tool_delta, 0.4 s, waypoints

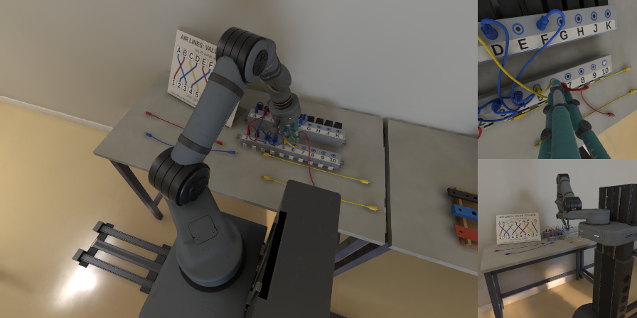R 218 707 601, 36 93 3, 91 -36 19, 16. Base. Camera 798, 0 82 57, 100 0 0

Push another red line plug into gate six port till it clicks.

R501493517505499500484
